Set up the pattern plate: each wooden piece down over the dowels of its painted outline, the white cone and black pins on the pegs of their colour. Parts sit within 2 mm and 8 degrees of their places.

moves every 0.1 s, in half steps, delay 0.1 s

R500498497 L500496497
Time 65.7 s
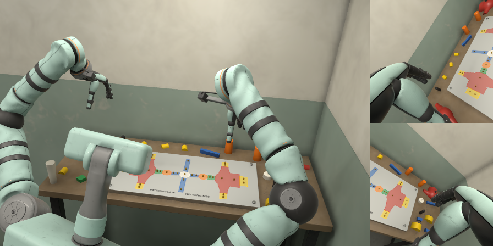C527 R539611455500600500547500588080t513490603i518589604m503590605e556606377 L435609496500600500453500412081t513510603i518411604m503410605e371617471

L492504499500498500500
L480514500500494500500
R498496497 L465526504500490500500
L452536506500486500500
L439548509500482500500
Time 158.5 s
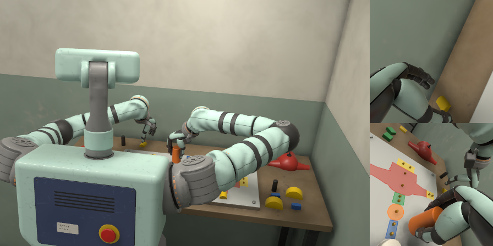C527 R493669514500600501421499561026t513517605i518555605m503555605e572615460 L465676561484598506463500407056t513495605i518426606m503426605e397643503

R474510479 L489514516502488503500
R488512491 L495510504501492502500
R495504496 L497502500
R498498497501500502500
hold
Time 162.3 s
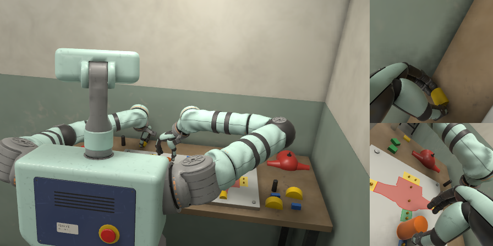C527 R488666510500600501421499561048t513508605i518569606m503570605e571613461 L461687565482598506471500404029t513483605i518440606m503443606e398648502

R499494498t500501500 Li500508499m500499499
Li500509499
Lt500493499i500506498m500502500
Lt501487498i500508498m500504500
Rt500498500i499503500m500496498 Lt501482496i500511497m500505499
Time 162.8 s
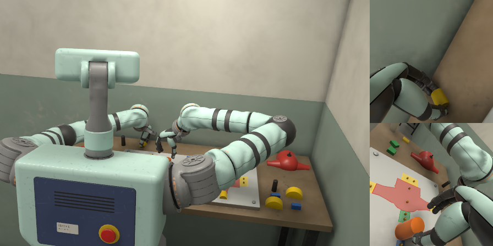C527 R488665510500600501421499561047t513509605i518569606m503570605e571613461 L461687565482598506471500404027t513483605i517444606m503443605e398648502

Rt500492501i498510501m500484491 Li500512497
Rt500485500i496515500m501473477
Rt500483498i496515498m502473467
Rm502484468 Lm500505498
hold
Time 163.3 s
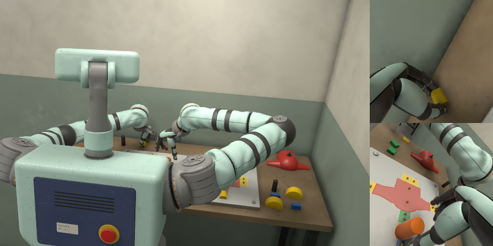C527 R488665510500600501421499561056t512494604i514586605m505539577e571613461 L461687565482598506471500404025t513481605i518444606m503443605e398648502

Rm500499492
Ri500501500m500500497
hold
Rt500505501i500498500
R508492501500502500500t500510499i499493501 L499494498
R521486504500506500500t500513495i499489494 L500484497
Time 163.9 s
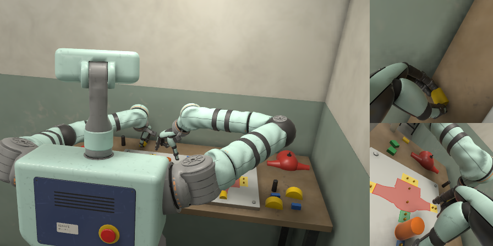C527 R489665510500600501421499561056t513492604i513585605m505537562e572612460 L461687565482598506471500404025t513481605i518444606m503443605e398647502

R542488509500512500500t500513488i500490490 L505474486
R561494511500516500500t500511488i500493488 L509468473502496499500t502488497i499509497m501504499
R579500515500520500500t501511492i501493490 L518464454500494500500t503489498i499510497m501502500
R591504521500524500500t500505496i501491494 L526460438500492500500t503488497i499511497
R597506522499524498500i500497497e522492456 L532458423500490500500t503486497m500503499e520490503
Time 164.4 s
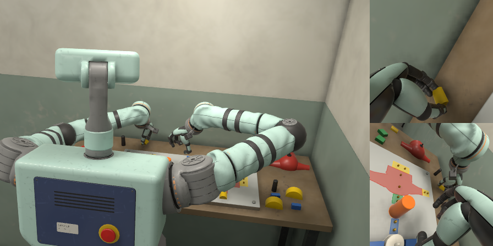C527 R505664515499600501431499572028t513512592i513569593m505537562e578611449 L465680558482598505474501403024t513481605i518444606m504445605e399646502

R599506521500524497500t500503499i500497499 L536456415497488500500t502484496i499512496
R600504522502524499500t500502500 L534470422497490500500
R597504522500526500500t501500500i500499500 L526490435498492501500
R597504522499526498500t500499500i500499500 L516508458498494501500t502485496
R598504524500524497500t500503499i500496499m500500498 L505518484
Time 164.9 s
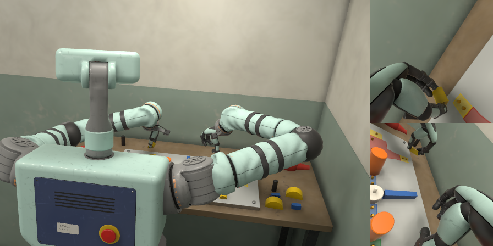C527 R533666521499600500450499587024t513514590i513564591m505537562e583610438 L473673539482598504482501402024t513481605i518444606m503445605e405646502

R597506525500524497500t500501500i500499500m500499500 L500514493
R597504522500526497500t500502500i500497500m500499500
R597504522502526499500t500500501i500501501m500500501
R597504522502524499500
R597504522500524500500
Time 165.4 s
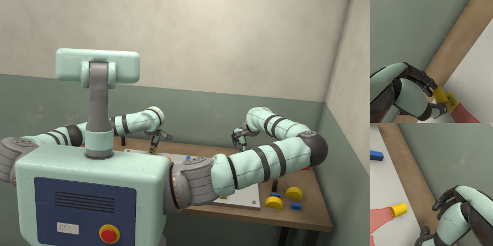C527 R562668528500600500472500596021t513516591i514562592m505536562e584611435 L474676537482598503483500401024t513481605i518444606m503445605e405647501

R598504524500526500500e498510517
R597504522500526497500e495508524
R597504522500526497500
R595504523502526499500
R595504523500524497500
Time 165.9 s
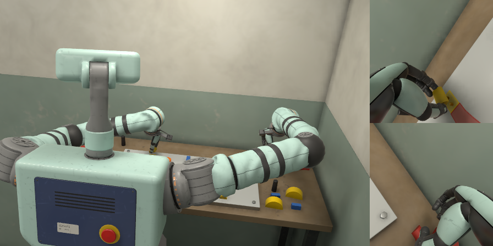C527 R590671535499600499496500600021t513516591i514563592m505537562e583615441 L474676537482598503483500401024t513481605i518444606m503445605e405647501

R583504520500522497500
R565502516502518499500
R547498512502512499500
R529498508500508497500
R512498503500506497500
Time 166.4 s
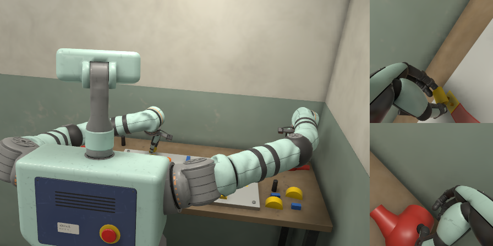C527 R610672540499600500512501599021t513516591i514563592m505537562e579621450 L474676538482598503483500401024t513481605i518444606m503445605e405647501

hold
hold
hold
hold
hold
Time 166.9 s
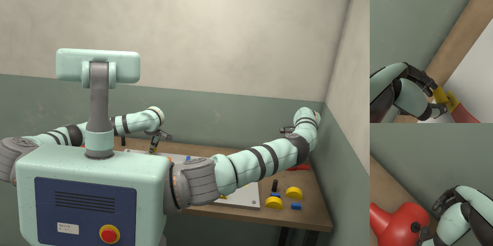C527 R611672540500600500514500599021t513516591i514563592m505537562e579621451 L474676537482598503483500401024t513481605i518444606m503445605e405647501

R495494496
hold
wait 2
R496496498 L499498498501500502500
L499498498504498505500
L499496498504496509500
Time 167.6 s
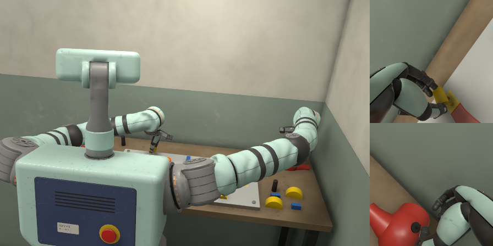C527 R611672540500600500514500599021t513516591i514563592m505537562e579621450 L474676538480598504483500401024t513481605i518444606m503445605e406647501

L498496497507496512500
L498496497508498514500
L499496498508496517500
L499496498508496517500
L499498496508498514500
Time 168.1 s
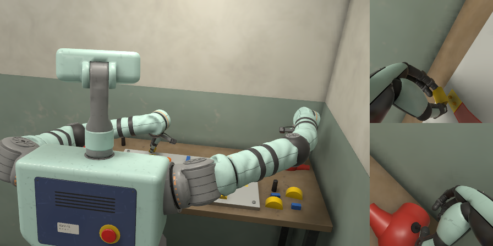C527 R611672540500600500514500599021t513516591i514563592m505537562e579621450 L474676538467594509487505401024t513481605i518444606m503445605e411645501

L498496497507498510500
L498496497504498505500
hold
L498496497501500502500t503485496m501504498
hold
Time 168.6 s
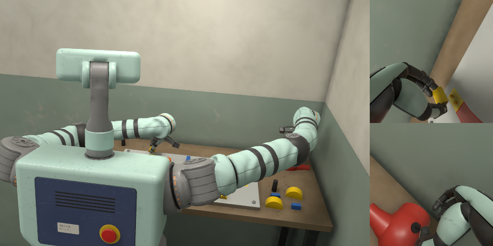C527 R611672540500600500514500599021t513516591i514563592m505537562e579621450 L474676538461591512488508401024t513481605i518444606m503445605e413645500

hold
hold
hold
L496498495
hold
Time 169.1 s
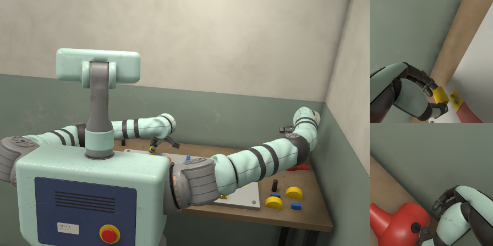C527 R611672540500600500514500599021t513516591i514563592m505537562e579621450 L474676538460591512488508401024t515481605i518444606m504445604e413645500

hold
hold
L496506498498502501500
L497518500497504502500
L497518500
L498514497
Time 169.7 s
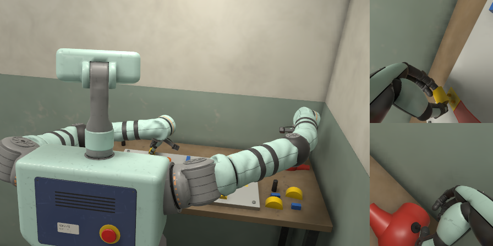C527 R611672540500600500514500599021t513516591i514563592m505537562e579621450 L473679538459591512486506401024t515481605i518444606m504445604e413646500

L498512497
L498508497499500498500t500485497i498512497m500503499
L498506497
L496506498
hold
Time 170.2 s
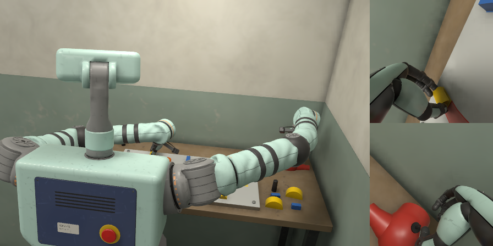C527 R611672540500600500514500599021t513516591i514563592m505537562e579621450 L474683538460591511486506401024t514481605i517444606m504445604e413648500

hold
Ri502497502m500497500
Rm500500503
Rm499501504
Ri502497501m499501504
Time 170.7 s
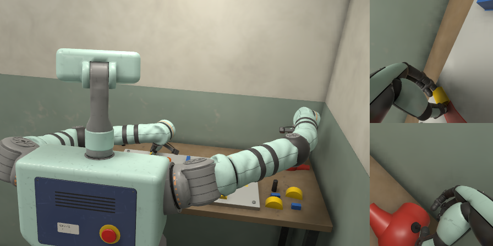C527 R611672540500600500514500599020t513516591i516560594m505536565e579621450 L473683538460591511486506401024t514481605i517444606m504446604e413648500

Rm499501504
Ri501497501m500502504
Ri500497501m500502504
Ri500497501m500502504
Ri500497501m500502504
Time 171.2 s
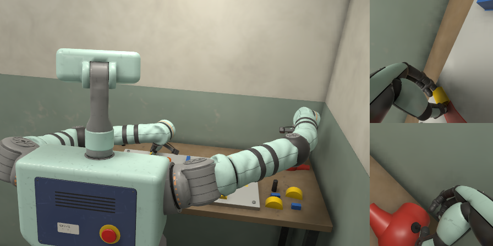C527 R611672540500600500514500599019t513516591i517556595m504538571e579621450 L473683538460591511486506401024t514481605i517444606m504446604e413648500

Rm500502504
Ri500500501m500503504
Ri500501501m500503504
Ri500503503m500507508 Lt500488498i500509498m500502500
Rm500507508 Lt500496500i500503500m500501500
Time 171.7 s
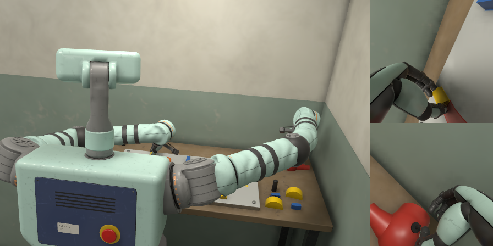C527 R611672540500600500514500599021t513516591i517556597m504543579e579621450 L473683538460591511486506401024t514481605i517444606m504446604e413648500

R496498495i500503503m500508507 Lt500501500i500499500m500499500
R496500495502500499500i500503503m500509507 Lt500501500m500498500
Ri500503502m500509506 L498496497t500502500i500498500m500497500
R496498495i500504502m500510506 L498492497t500502499i500498499m500497500
R496500495i500504502m500511505 L498486497t500505499i500493499m500494500
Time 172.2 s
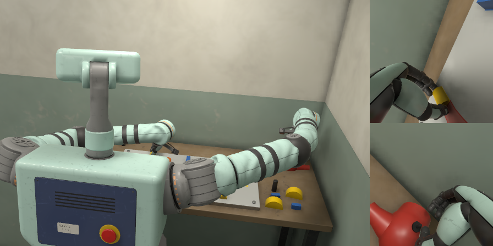C527 R611673540500600500514500599031t513516591i517561602m504557590e579621449 L473682538460591511486506401029t514484605i517441606m504443604e413648500

Ri500504502m500511504 L498476497t500508499i500489499m500490500
R498498497i500504502m499510504 L498468497t499505500m500491501
R498498497i500504502m499507503 L498470497m500494501
R496500498i500504501m500505503 L498478497i501499500m500497501
Ri500504501m500504503 L498486497
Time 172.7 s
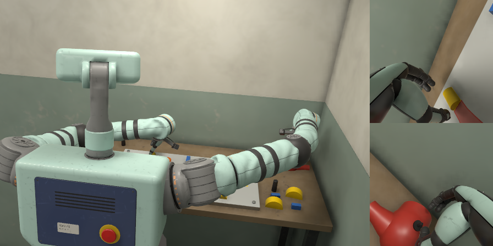C527 R611674540500600500514500599041t513516591i517568605m504571596e579621449 L473676538460591511486506401046t513490604i517431605m504432605e413645500

R496498498i500504501m500504503
R498498497i500504501m500504503
R498498497i500504501m500504503
R498498497i500504500m500504502
R496500498i500505500m500504502
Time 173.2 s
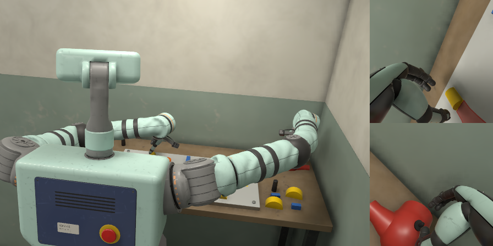C527 R611675540500600500514500599048t513516591i517575606m504577601e579622449 L473676538460591511486506401046t513490604i518431605m504432605e413645500

R496502498i500505500m500504502
R498506497m500504502
R498508497i500504500m500504502
R495510496i500504500m500505501
R495510496i501505499m500505501
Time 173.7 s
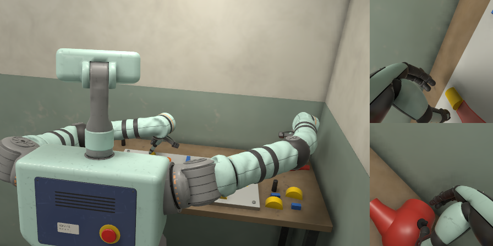C527 R611678540500600500514500599055t513516591i517583606m504584604e579623450 L473676538460591511486506401046t513490604i518431605m504432605e413645500

R498510497i501506498m500505501
R498508497m500504501
R496506498
R496504498i500505498
Ri500507497
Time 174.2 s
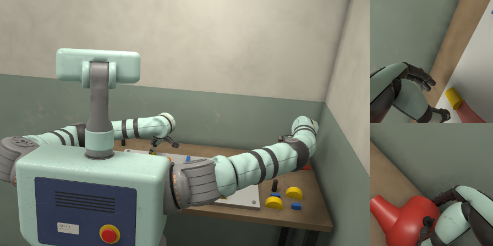C527 R611681540500600500514500599059t513516591i518586605m503590605e579625450 L473676538460591511486506401046t513490604i518431605m504432605e413645500

hold
Ri500505498
Ri500502499
hold
Rm500494500
Ri501500500m500484501
Ri501486503m500484501
Ri501485503m499487501
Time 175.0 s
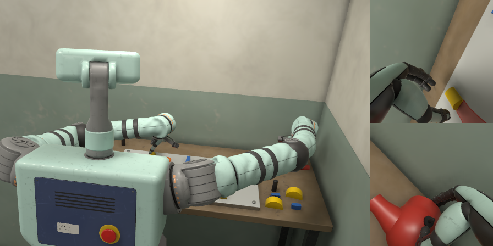C527 R611681540500600500514500599055t513516591i518585606m503581606e579625450 L473676538460591511486506401046t513490604i518431605m504432605e413645500

Ri501484503m499487500
Ri501484502m499486499
Rt500501499i501484501m499486498 L499496498
Ri501484501m499485498
Rm500485497
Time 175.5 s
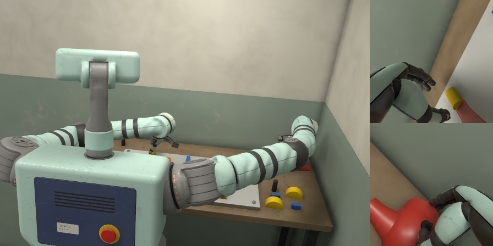C527 R611680540500600500514500599048t513512592i520573608m502573607e579624450 L473676538460591511486506401046t513490604i518431605m504432605e413645500

Rt500504499m501485497
hold
hold
R498492497
R496482498
R496468498
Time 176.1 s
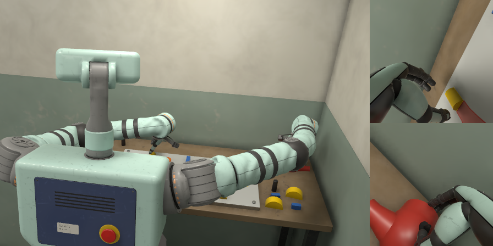C527 R611679540500600500514500599047t514510593i521571609m502570607e579624450 L474676538460591511486506401046t513490604i518431605m504432605e413645500

R496454498
R495438496e496470505
R496428495e495470504
R495430496e495478506
R496440498
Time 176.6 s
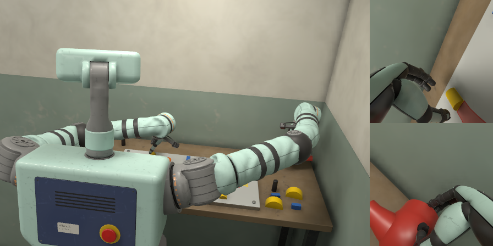C527 R610664540500600500514500599047t514510594i521570609m502569606e579616449 L473676538460591511486506401046t513490604i518431605m504432605e413645500

R498454497
R498470497
R496482498
hold
hold
